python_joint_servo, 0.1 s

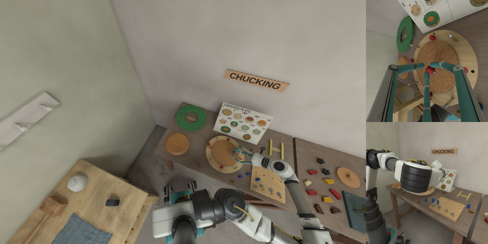R joints 99 137 -107 123 -60 53 -54, 305 -438 130, 62 40 -68, -65 -22 -72, 19, tips 0 -15 199, 14 8 200, -14 8 200. Torso joints 330. Base. Head -10 58. Camera 83 -22 1006, 52 -9 -85, -17 -98 -1
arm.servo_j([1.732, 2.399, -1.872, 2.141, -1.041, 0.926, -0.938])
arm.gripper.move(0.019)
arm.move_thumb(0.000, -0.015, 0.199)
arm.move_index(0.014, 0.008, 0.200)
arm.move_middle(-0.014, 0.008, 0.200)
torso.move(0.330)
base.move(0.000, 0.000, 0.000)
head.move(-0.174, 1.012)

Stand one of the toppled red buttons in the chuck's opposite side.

arm.servo_j([2.001, 2.467, -2.075, 1.867, -0.780, 1.199, -1.477])
arm.gripper.move(0.004)
arm.move_index(0.003, 0.007, 0.197)
arm.move_middle(-0.004, 0.007, 0.197)
head.move(-0.173, 1.012)
